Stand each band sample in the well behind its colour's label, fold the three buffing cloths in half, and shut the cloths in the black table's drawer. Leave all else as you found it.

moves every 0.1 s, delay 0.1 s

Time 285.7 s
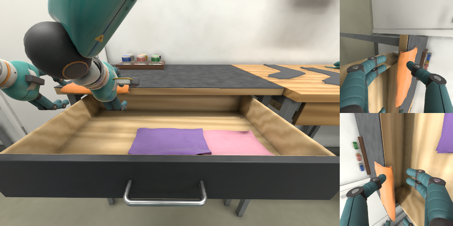C528 R463535353499555584501584445044t500469646i512530647m488530647e517454294 L414535350499554584499416554043t500531646i512470647m488470647e366487246 E500529

R498500514 L500500514
R498500517e499503499 L500500516
R498500517 L500500516
R499500516 L500500515
R500500513 L500500513
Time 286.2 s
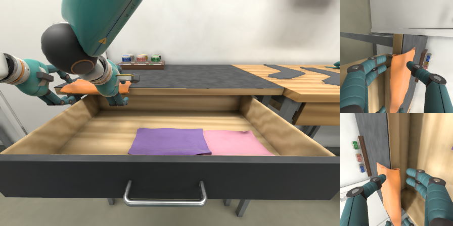C528 R462535361500555584501584445044t500469646i512530647m488530647e517457294 L414535359499554584499416554043t500531646i512470647m488470647e369489252 E500529

R499500510 L500500510
R499500506t500501500i500499500 L500500506t500499500i500501500m500501500
Rt500505499i500496499m500496499 Lt500495499i500504499m500504499
R500498500t500504500i500496500m500497500 Lt500496500i500504500m500504500
R500498499t500506499i500495499m500495499 L500499498t500494499i500505499m500505499
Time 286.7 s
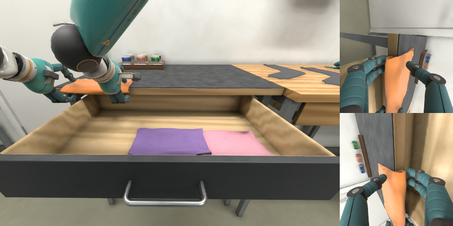C528 R462535364500555584501584445040t500471645i512528646m488528646e517459294 L414535362499554584499416554039t500529645i512472646m488472646e370490254 E500529

R500498499t500514496i500489498m500489498 Lt500486496i500511497m500511497
R500499499t500501500i500499500m500499500 L499499499t500498500i500502500m500502500
R500499499t500508498i500494499m500494499 L499499499t500492498i500506499m500507499
R500498498t500497502i500500501m500500501 L500499498t500503502i500499502m500499502
Rt500504500i500496500m500497500 Lt500496500i500503500m500503500
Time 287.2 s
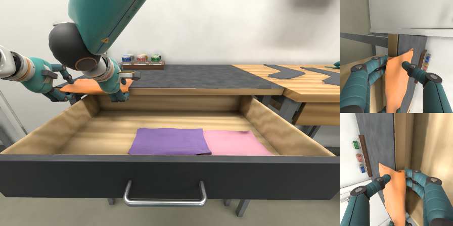C528 R462534364500555584501584445024t500480644i512521646m488521645e517458294 L413535361499554584499416554022t500519644i512479645m488480645e369489253 E500529

R500499499t500499502i500499501m500500501 L500499498t500501502i500500501m500501501
R500499499t500503500i500497500m500498500 Lt500496499i500504499m500504499
R500498498t500512496i500490497m500490498 L500499499t500488495i500511497m500511497
Rt500503501i500496501m500496501 L500499499t500497501i500504501m500504501
R500499499i500498501m500497501 L500499498
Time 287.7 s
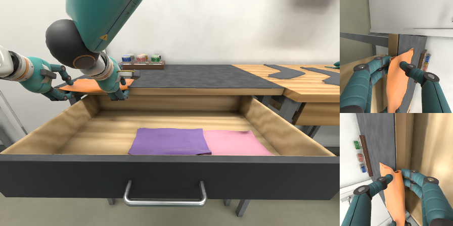C528 R462533363500555584501584445012t500487643i512514645m488516645e517457294 L413534360499554584499416554009t500512642i512486645m488486645e369489253 E500529

R500499499t500502500i500498500m500498500 L500499498t500498500i500502500m500502500
R500498498t500516493i500487495m500487495 L500498499t500483492i500514494m500514494
R500498498t500526486i500479491m500480491 L500499499t500479490i500517493m500517493
R500498499t500523486i500481491m500481491 L500499499t500505502i500497501m500498501
R501499499t500520489i500483492 L499500498t500497499i500503499m500503499
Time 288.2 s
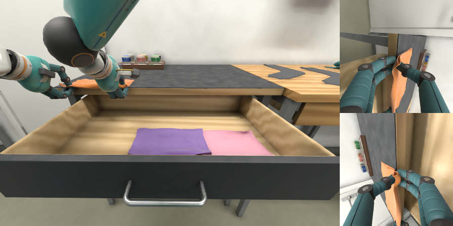C528 R462532362500555584501584445000t500494642i512509644m488508644e517456294 L414534359499554584499416554000t500506641i512491644m488493644e369488253 E500529

R501499498m500485493 Lt500486493i500512495m500512495
R500499498 L500499499t500478488i500518492m500518492
Ri500482492
Rm500484493 Li500517492m500516492
Rt500520488 Lt500479488m500516492
Ri500481491
Rm500484492
hold
Lt500479487
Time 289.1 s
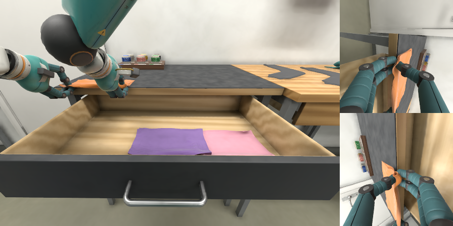C528 R462532362500555584501584445000t500494642i512509645m488508644e518455294 L414533359499554584499416554000t500506642i512492644m488494644e368488252 E500529

hold
L500500500
R500497500 L500498499
R499494499 L501495499499500500500
R499489498499499500500 L501489498498501501500
R499485496498499500500 L502484496498501501500i500518492m500517492
R499481494496500500500 L501481494496500500500
R500479492495500500500 L501479492495500500500
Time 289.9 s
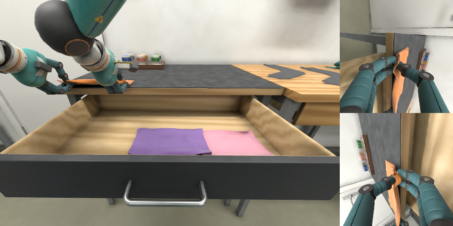C528 R461527361499556583501583444000t500494642i512509645m488508644e519451294 L414529358499556583500417556000t500506642i512492644m488495644e367484253 E500529

R500479490494500500500e506478499 L500478491494500500500t500479487i500518491
R500480489494500500500e506478498 L500479490494500500500
R500480488494500500500e507480499 L500480488494500500500
R501481486493500500500e509481499 L501482486493500500500m500516491e498487498
R503482485493500500500 L502483485493500500500e497483496
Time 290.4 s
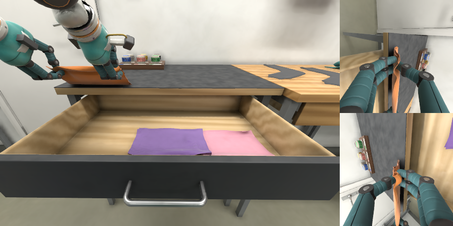C528 R461517355499564577501577436000t500494642i512509645m488507644e522440294 L414518352499565576500424565000t500506642i512493645m488495644e365472252 E500529

R504485484493500499500 L504485484493500500500e499481499
R508487485493500499500 L507487485492500500500e499486500
R513494486492500499500 L512494485491500500500
R518495491494500500500 L517495490494500500500
R522500494495500500500 L521500494496500500500
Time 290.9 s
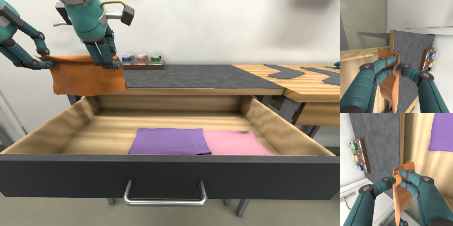C528 R465509346499574567501567426000t500494642i512509645m488507644e529431294 L418511344499575567499433575000t500506642i512493645m488495644e365465252 E500529

R523500498496500500500 L523501497496500500500
R523502499496500500500 L522502499496500500500
R521507500496500500500 L521506500496500500500
R519511502496500500500 L518511502496500500500
R514515504496500500500 L514516503497500500500
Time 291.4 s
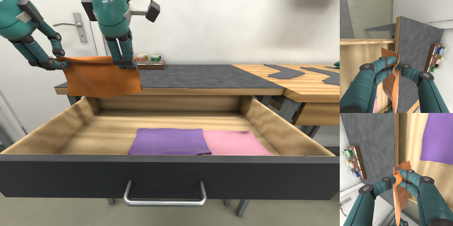C528 R476511344499579561501561421000t500494642i512509645m488507644e540429296 L430512341499580560499440580000t500506642i512493645m488495644e370472262 E500529

R510519504496500500500 L511519504497500500500
R506521505e499511504 L506521505497500500500
R503521506498500500500 L503521506498500500500
R501519505498500500500 L501520505498500500500
R501516505498500500500 L501517505
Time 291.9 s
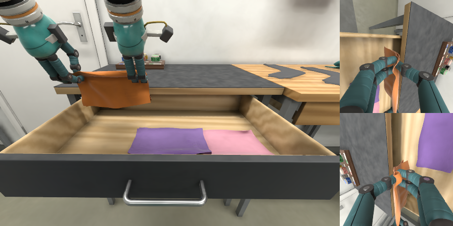C528 R481521347499583556501556417000t500494642i512509645m488507644e543434299 L435522344499583556499444583000t500506642i512493645m488495644e375479268 E500529

R500512504 L500512504499500500500
R500507503 L500507502
L500503501
R500501500 L500501500
hold
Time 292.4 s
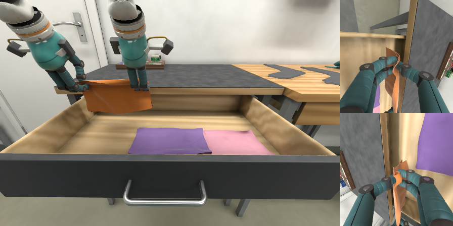C528 R482526349499584555501555416000t500495642i512509645m488507644e543438300 L435528346499584554499446584000t500506642i512493645m488495644e376482269 E500529

hold
hold
hold
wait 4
R500501501 L500501501
R500503502 L500503502
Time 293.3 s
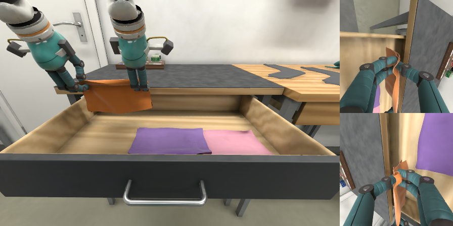C528 R482526349499584555501555416000t500495642i512509645m488507644e543438301 L435528346499584555499445584000t500506642i512493645m488495644e376482269 E500529

R500507503499500500500 L500507503499500500500
R500509505 L500510504
R500512505499501500500 L500512504499500499500
R500514503498501500500 L500514503499500499500
R499514501498500500500 L500515501498500500500
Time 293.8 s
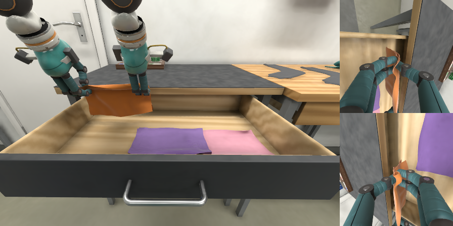C528 R482531351499584553501553416000t500495642i512509645m488507644e542442301 L435533347500585553499447585000t500506642i512493645m488495644e377484269 E500529

R499514498 L500515498
R500514496499500500500 L500514495499500500500
R501514494498500500500 L500514493498500500500
R501512492498500500500 L501512492
R500511490498500500500 L501511490498500500500
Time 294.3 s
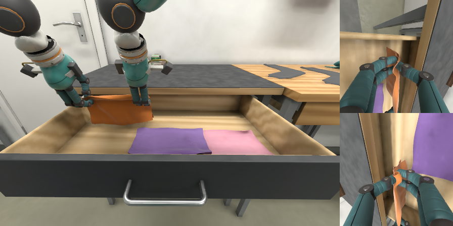C528 R482539349499586551501551414000t500495642i512509645m488507644e541447302 L435541345499586550499450586000t500506642i512493645m488495644e377487269 E500529

R500510489498500500500e495501499 L500511489498500500500
R500511489498500500500e495501499 L499511490498500500500
R500510490498500500500e497504500 L500511489498500500500
R501512489497500500500e500506501 L500512488497500500500
R500509489497500500500e500506501 L500509490497500500500
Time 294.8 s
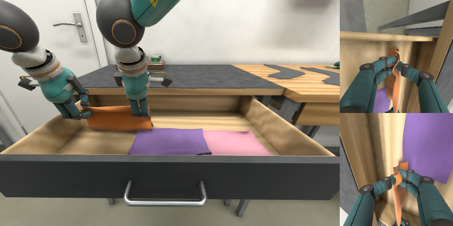C528 R482545343499588548501548412000t500495642i512509645m488507644e539449302 L435547339499588547499453588000t500506642i512493645m488495644e377490266 E500529

R500511489497500500500 L500511489497500500500
R500509490498500500500 L500510489497500500500
R501510489497500500500 L500510489497500500500
R501510489497500500500 L500510490497500500500
R500510489497500500500 L500511489497500500500
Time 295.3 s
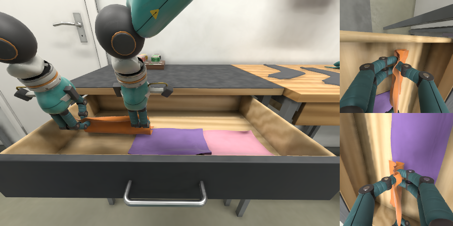C528 R482551337499590543501543410000t500495642i512509645m488507644e540452302 L435553333499591542499458591000t500506642i512493645m488495644e376491264 E500529

R500509489497500500500 L500511489497500500500
R500509488496500500500 L500511490497500500500
R500509488496500500500 L500510490497500500500
R500508488497500500500 L500510489497500500500
R500507489497500500500 L500508489497500500500
